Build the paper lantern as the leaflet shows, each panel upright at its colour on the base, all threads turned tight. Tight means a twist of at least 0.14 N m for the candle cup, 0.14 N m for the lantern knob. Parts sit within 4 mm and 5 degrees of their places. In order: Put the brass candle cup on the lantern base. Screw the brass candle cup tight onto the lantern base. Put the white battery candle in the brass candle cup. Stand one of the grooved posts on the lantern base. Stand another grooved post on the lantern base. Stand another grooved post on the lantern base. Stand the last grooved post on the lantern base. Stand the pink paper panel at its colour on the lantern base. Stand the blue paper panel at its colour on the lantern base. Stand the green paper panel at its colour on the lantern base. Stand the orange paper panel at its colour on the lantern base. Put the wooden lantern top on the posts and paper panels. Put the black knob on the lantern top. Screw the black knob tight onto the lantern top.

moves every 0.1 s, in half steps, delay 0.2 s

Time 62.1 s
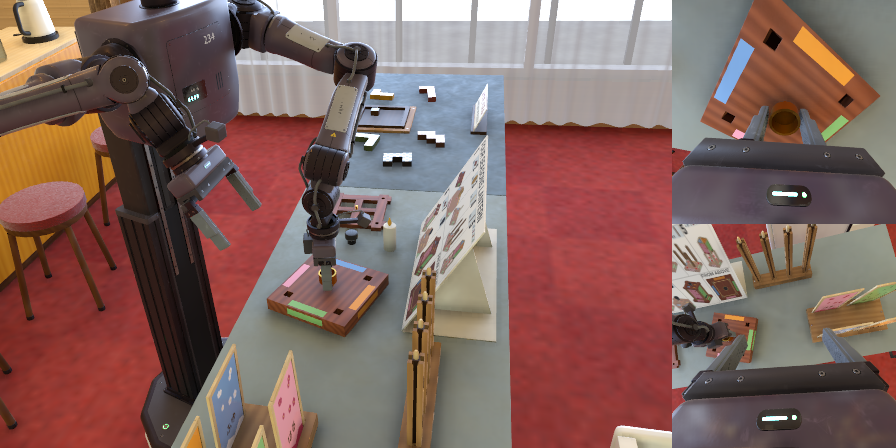C533 R448641469551584485468502405110e343588458 L479716526500600500500500400039e499615590

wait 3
L499500503500516500500
L499500503500536500500
L499502503500564500500
L499502503500588500500e498468479
L499502503500598500500
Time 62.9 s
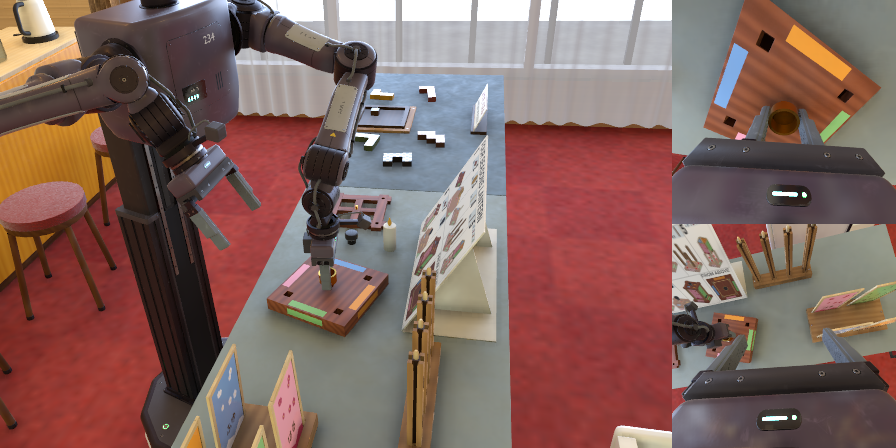C533 R448640469551584485468502405110e343588458 L479716526500600500487500401039e499614589

L499502503500600500500
L499500503500600500500
L499500503500600500500
L499500503500600500500
L499500503500600500500
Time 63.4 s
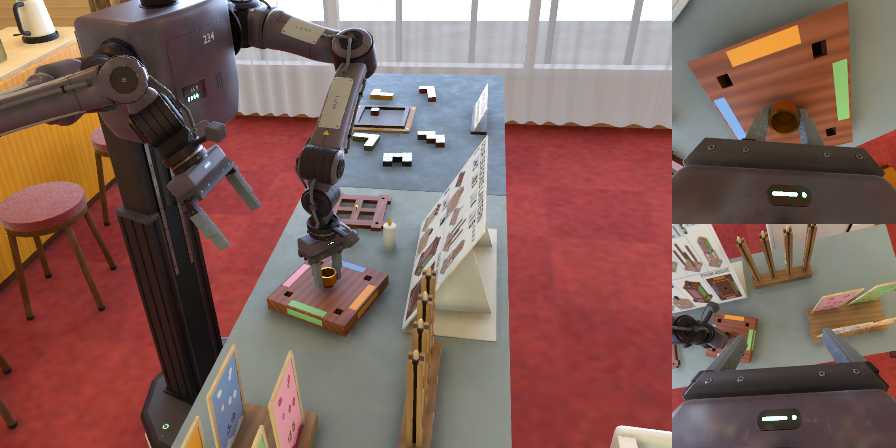C533 R448641469551584485468502405110e343588458 L479716526500600500415500448039e499606585

L499500503500600500500
L498500501500602500500
L498500501500602500500e489480483
L496500502500600500500e493494492
L497500504500600500500e497500495
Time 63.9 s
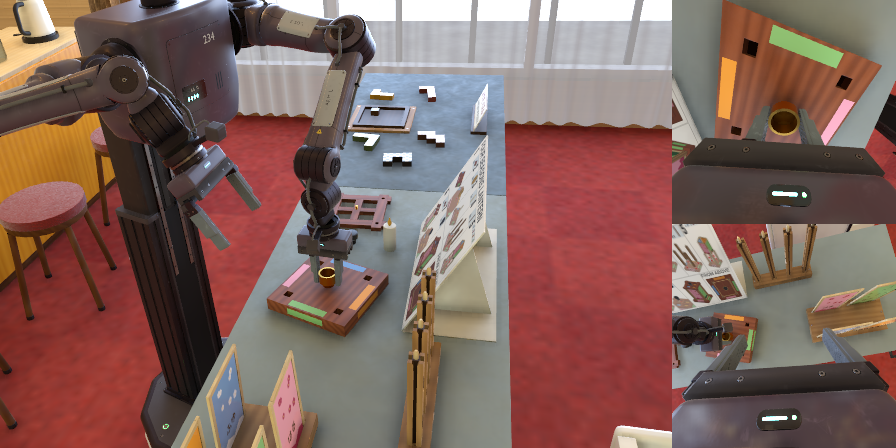C533 R448641469551584485468502405110e343588458 L479716526500600500408500539039e496597580

L497500504500600500500e497500495
L496500502500600500500
L496500502501600502500
L497500504500600500500
L497500504500594500500
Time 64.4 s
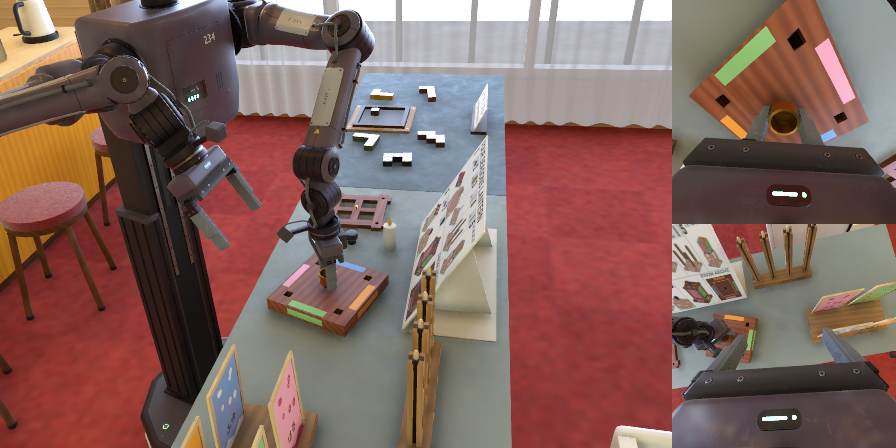C533 R449641469551584485468502405110e343588458 L479716526500600500478500598039e495594578

L497500504500558500500
L497500504500520500500
hold
hold
L497500504500500500514
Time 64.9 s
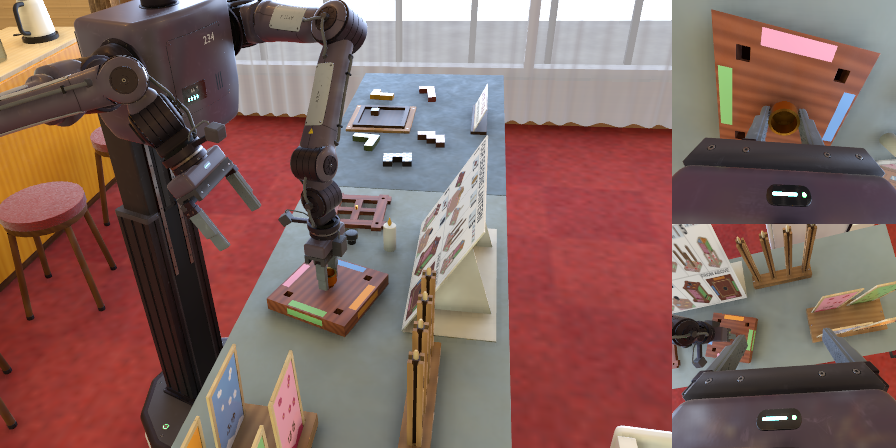C533 R448641469551584485468502405110e343588458 L479716526500600500541500591039e492588573

hold
hold
hold
hold
L501498502500498500500
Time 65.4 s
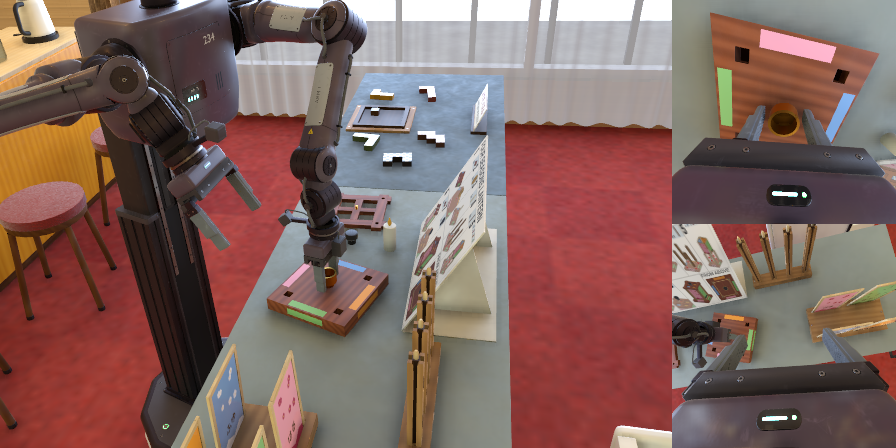C533 R448641469551584485468502405110e343588458 L479716526500600500542500591053e491588573

L501498502500490500500
L499498503500476500500
L499498503500450500500
L499498503500420500500
L501498502499402498500
L499498503500396500500
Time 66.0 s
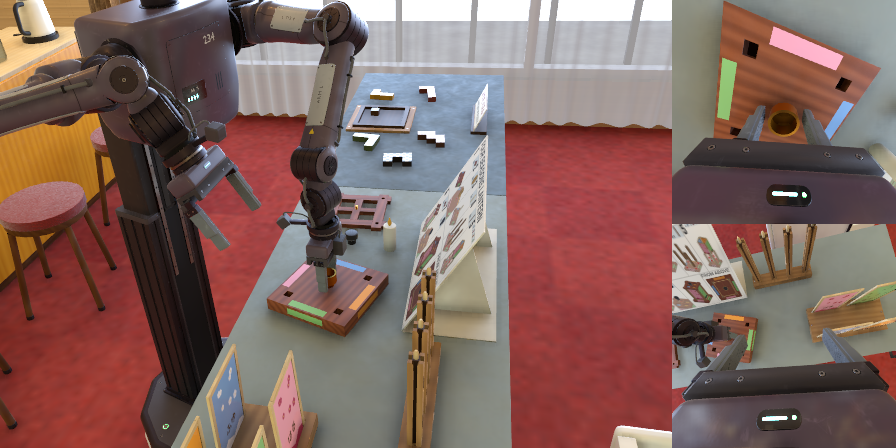C533 R448641469551584485468502405110e343588458 L479716526500600500522500597053e493590575

L499500503500394500500
L499500503500394500500
L499498503499394498500
L499498503499394498500
L499500503500394500500
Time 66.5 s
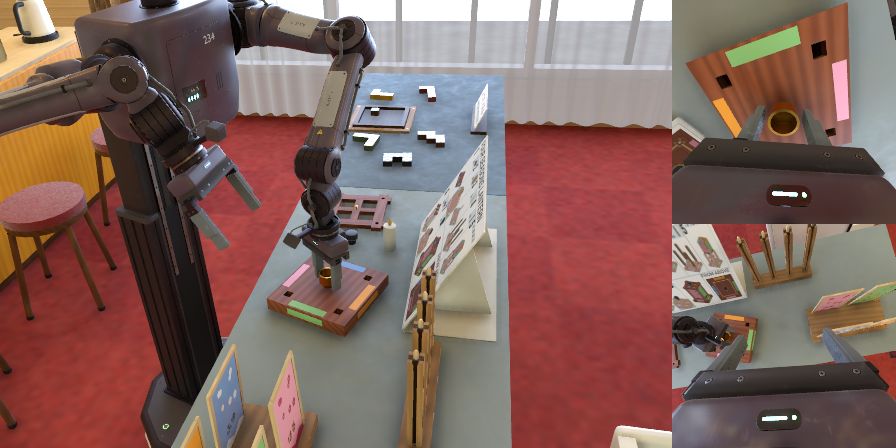C533 R448641469551584485468502405110e343588458 L479716526500600500432500573053e497600581

L499500503500394500500
L498498501500394500500
L499498503500396500500
L499500503499396498500
L499500503499394498500
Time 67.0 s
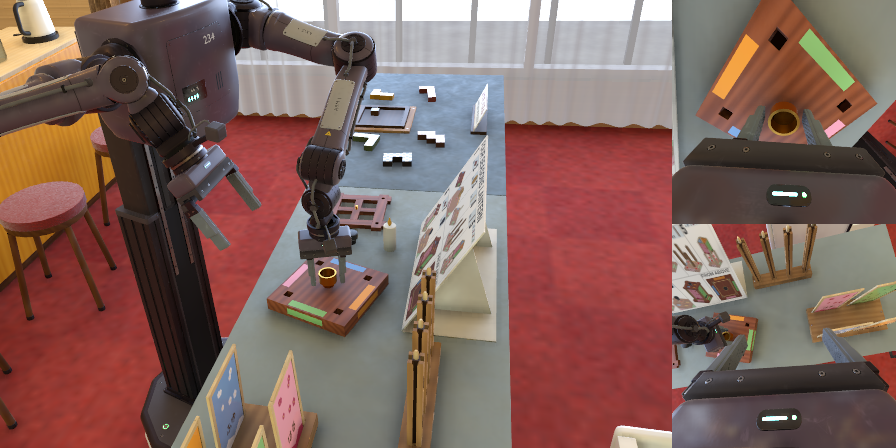C533 R448641469551584485468502405110e343588458 L479716526500600500402500482053e499610587

L499498503500394500500
L499498503500394500500
L499500503500394500500
L499500503500394500500e493522504
L499498503500394500500e496506497
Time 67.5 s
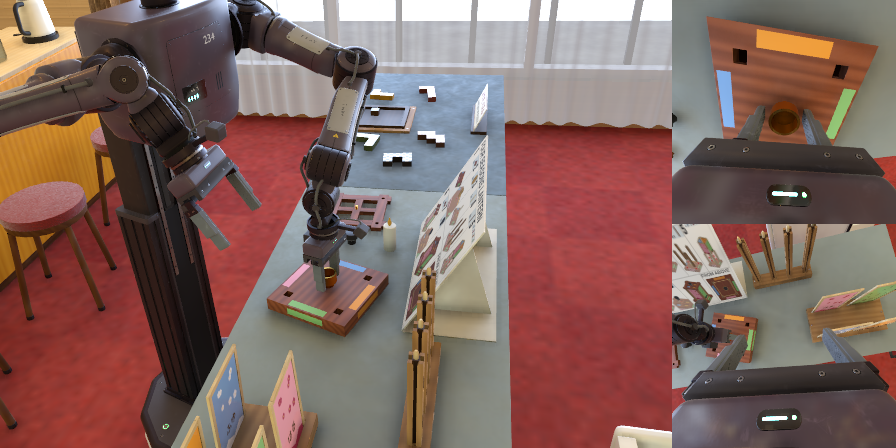C533 R448641469551584485468502405110e343588458 L479716526500600500462500407053e499619591

L498498501499394498500e499498494
L498498501499394498500e499498494
L499498503500396500500e498502496
L499498503500394500500e496502497
L499500503500394500500e497498495
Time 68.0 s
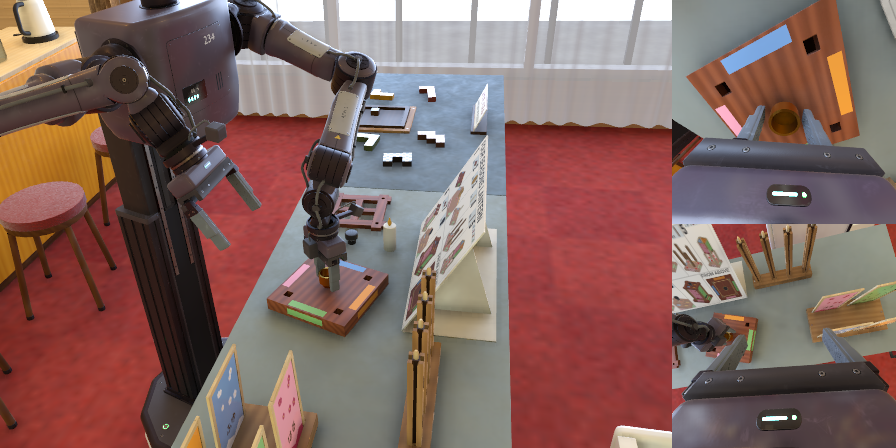C533 R448641469551584485468502405110e343588458 L479716526500600500558500419053e498621592

L499500503500394500500e498500496
L499498503500394500500e500498496
L499498503500394500500e498502496
L499498503500394500500e499502498
L499500503500418500500
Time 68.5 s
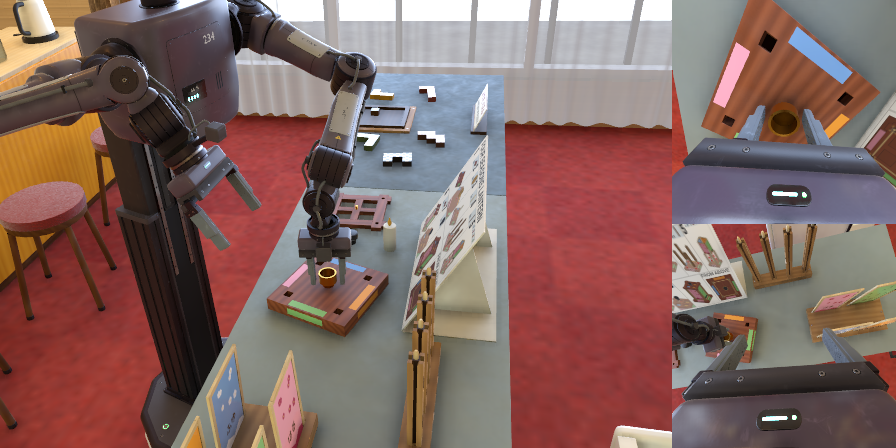C533 R448641469551584485468502405110e343588458 L479716526500600501600500505053e498621592

L499498503499460498500
hold
hold
L499500503500502500482
hold
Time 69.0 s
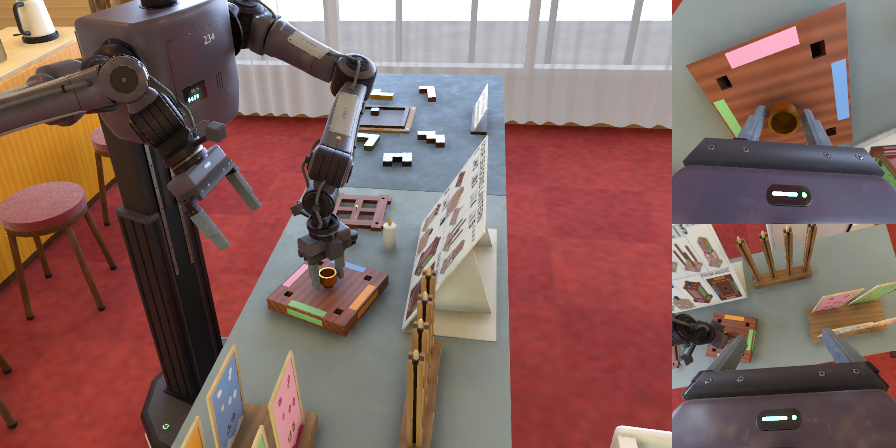C533 R448641469551584485468502405110e343588458 L479716526501600500581499559053e498623593

hold
hold
hold
L499498503
L499498503500508500500
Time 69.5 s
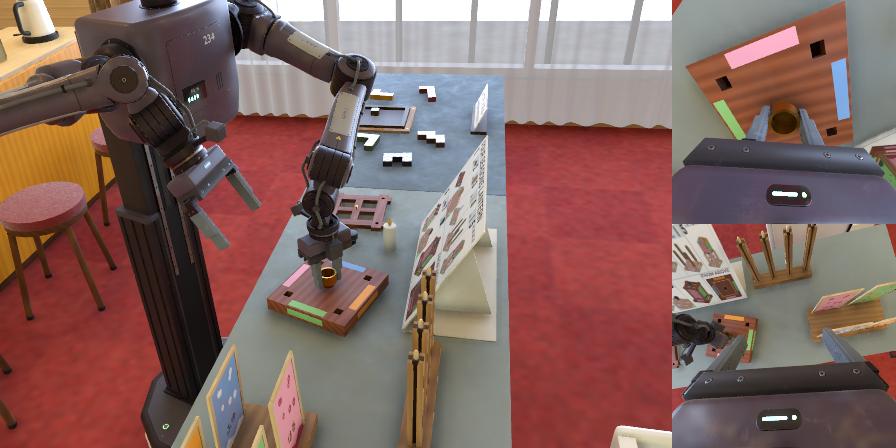C533 R448641469551584485468502405110e343588458 L479716526500600500581499558039e498623593

L499500503500522500495
L499500503500548500500e501482490
L499500503500580500500
L499500503500600500500
L499500503501606502500
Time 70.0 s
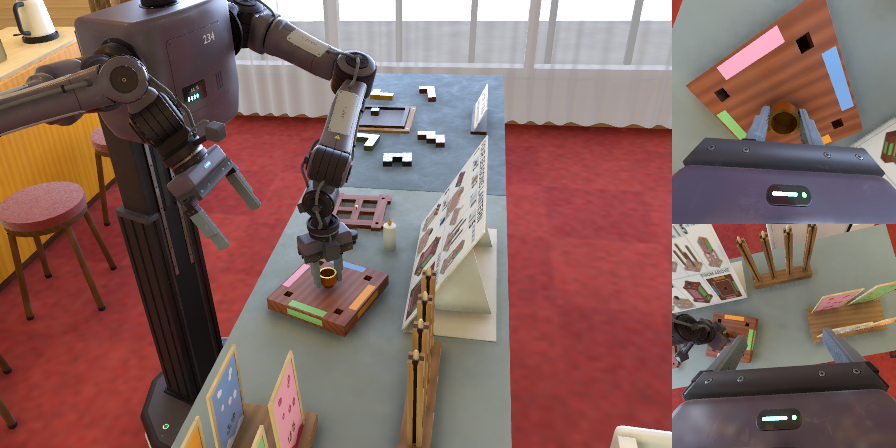C533 R448640469551584485468502405110e343588458 L479716526501600500594499534039e498621592

L499500503501606502500e502464478
L499500503500606500500
L499500503500606500500
L499500503500606500500
L499500503500606500500
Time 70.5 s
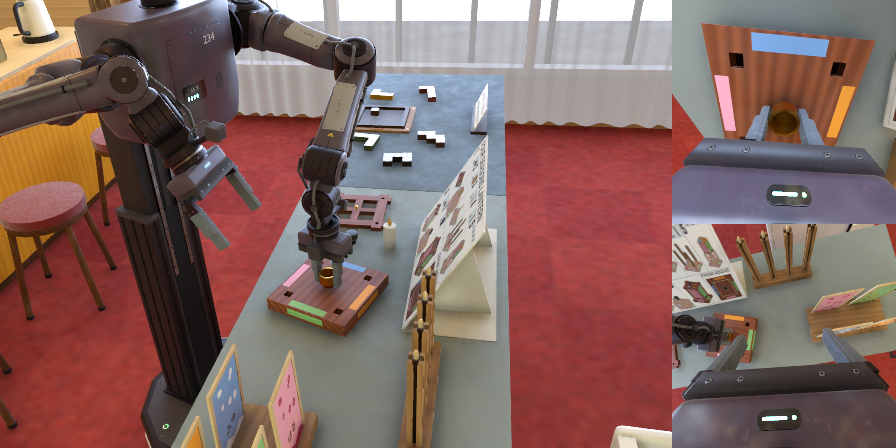C533 R448641469551584485468502405110e343588458 L479716526500600500580500440039e499612588

L499500503500606500500e493464474
L497500504500606500500
L497500504500606500500
L497500504501606502500
L497500504501606502500
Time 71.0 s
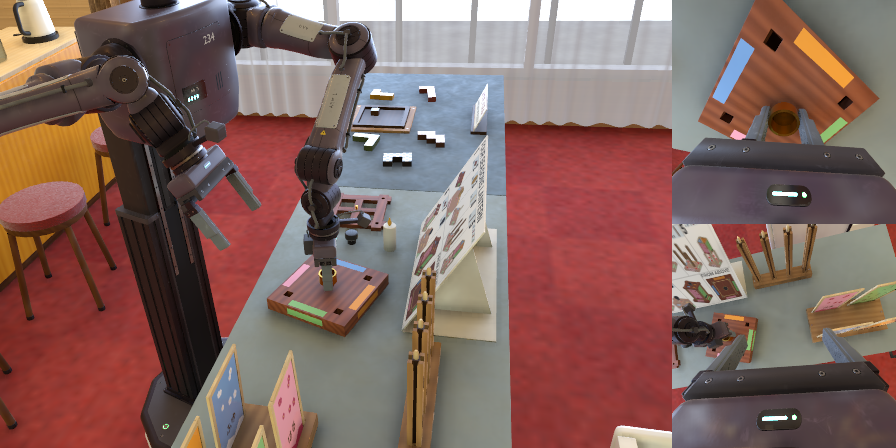C533 R448641469551584485468502405110e343588458 L479716526500600500492500400039e498603583

L497500504500606500500e489480479
L499500503500604500500e494496489
L499498503500606500500e497500495
L499498503500606500500e497502495
L499498503500606500500e498504496
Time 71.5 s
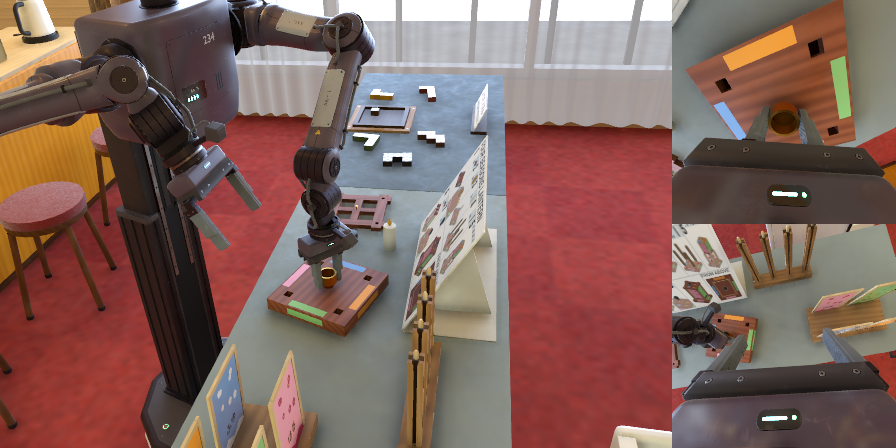C533 R448641469551584485468502405110e343588458 L479716526500600500412500453039e496597579

L499498503500606500500e499506498
L499498503500606500500e497500495
L499498503500606500500e496498493
L499498503500606500500e497500495
L499498503500606500500e498502496
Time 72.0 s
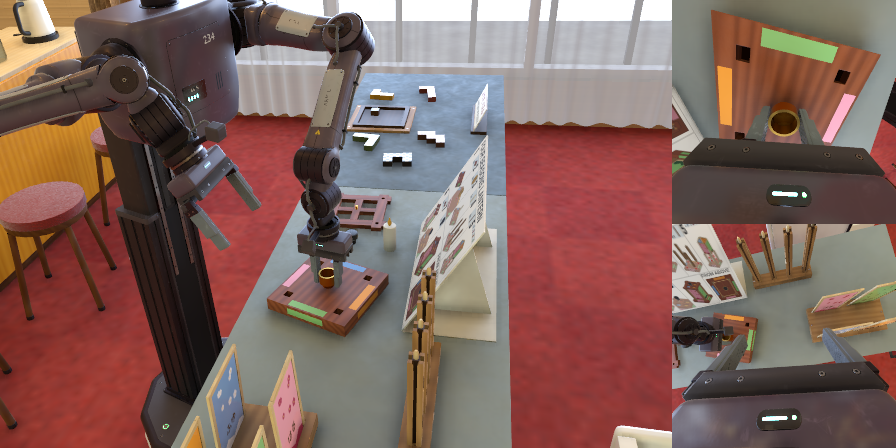C533 R448641469551584485468502405110e343588458 L479716526500600500413500549039e496596579

L499498503500606500500e493494492
L499498503500606500500
L499498503500606500500
L499498503500606500500
L499498503500582500500
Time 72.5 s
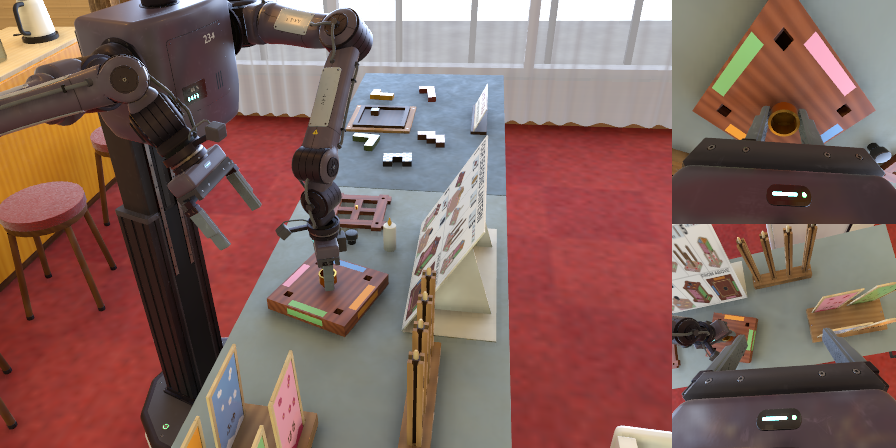C533 R448640469551584485468502405110e343588458 L479716526500600500495500600039e495594577

L499498503500538500500
L499498503500510500500
hold
hold
L499498503500498500513
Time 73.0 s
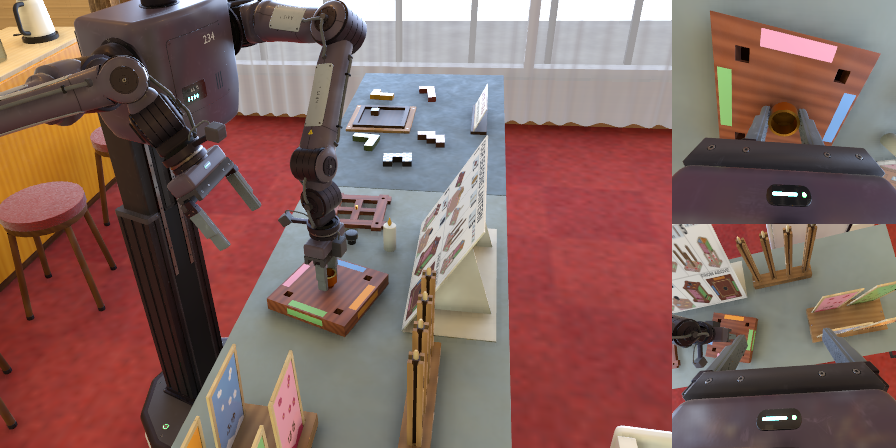C533 R448641469551584485468502405110e343588458 L479716526500600500542500591039e491589573

hold
hold
hold
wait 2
L499498503500492500500
L499498503500478500500
